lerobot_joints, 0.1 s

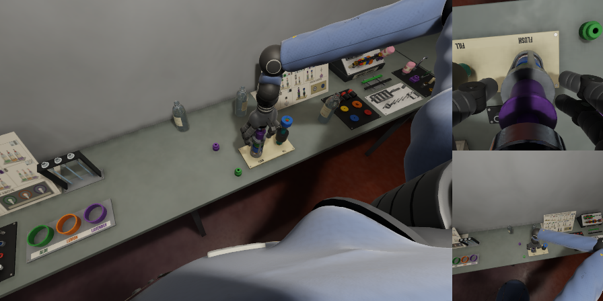R joints 93 57 -121 118 -64 -12 62, 592 -361 139, -1 0 -100, 7 100 0, 69, tips 0 -47 175, 15 45 177, -15 45 176. Torso joints 908. Base. Head -21 57. Camera 122 -33 890, 51 -19 -84, -36 -93 0
{"j1.pos": 93.1, "j2.pos": 57.0, "j3.pos": -121.2, "j4.pos": 118.1, "j5.pos": -63.9, "j6.pos": -11.6, "j7.pos": 62.0, "grip.pos": 46, "thumb_x.pos": 0.0, "thumb_y.pos": -46.5, "thumb_z.pos": 175.0, "index_x.pos": 15.2, "index_y.pos": 45.5, "index_z.pos": 176.8, "middle_x.pos": -15.2, "middle_y.pos": 45.2, "middle_z.pos": 176.5, "t1.pos": 908.1, "forward.pos": 0.0, "left.pos": 0.0, "turn_left.pos": 0.0, "pan.pos": -20.8, "tilt.pos": 56.7}

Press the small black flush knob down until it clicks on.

{"j1.pos": 91.9, "j2.pos": 56.7, "j3.pos": -121.3, "j4.pos": 117.4, "j5.pos": -62.9, "j6.pos": -12.4, "j7.pos": 61.4, "grip.pos": 46, "thumb_x.pos": 0.0, "thumb_y.pos": -46.6, "thumb_z.pos": 174.9, "index_x.pos": 15.2, "index_y.pos": 45.1, "index_z.pos": 176.2, "middle_x.pos": -15.2, "middle_y.pos": 45.0, "middle_z.pos": 176.0, "t1.pos": 908.5, "forward.pos": 0.0, "left.pos": 0.0, "turn_left.pos": 0.0, "pan.pos": -20.6, "tilt.pos": 56.7}
